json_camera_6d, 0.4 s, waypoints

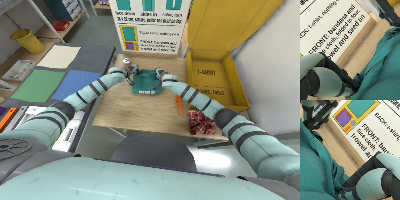R 49 -160 693, -9 11 99, -25 -96 9, 0, tips 12 31 106, 14 44 106, 3 44 106. L -85 -185 709, 19 14 97, -44 90 -4, 0, tips 9 -37 105, 18 -35 103, 2 -45 108. Base. Head 7 55. Camera 1351, -1 -46 -89
{"right": {"position": [0.049, -0.160, 0.693], "rotation": [-0.964, 0.242, -0.111, -0.252, -0.964, 0.088], "gripper": 0.000, "thumb": [0.012, 0.031, 0.106], "index": [0.014, 0.044, 0.106], "middle": [0.003, 0.044, 0.106]}, "left": {"position": [-0.085, -0.185, 0.709], "rotation": [0.876, 0.421, -0.237, -0.442, 0.896, -0.041], "gripper": 0.000, "thumb": [0.009, -0.037, 0.105], "index": [0.018, -0.035, 0.103], "middle": [0.002, -0.045, 0.108]}, "base": [0.000, 0.000, 0.000], "head": [0.116, 0.968]}

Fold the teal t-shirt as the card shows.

{"right": {"position": [0.048, -0.159, 0.694], "rotation": [-0.964, 0.242, -0.111, -0.252, -0.964, 0.088], "gripper": 0.000, "thumb": [0.014, 0.054, 0.098], "index": [0.016, 0.031, 0.101], "middle": [0.004, 0.037, 0.103]}, "left": {"position": [-0.085, -0.185, 0.710], "rotation": [0.875, 0.421, -0.238, -0.442, 0.896, -0.040], "gripper": 0.001, "thumb": [0.014, -0.056, 0.098], "index": [0.016, -0.029, 0.100], "middle": [0.004, -0.035, 0.102]}, "base": [0.000, 0.000, 0.000], "head": [0.116, 0.968]}
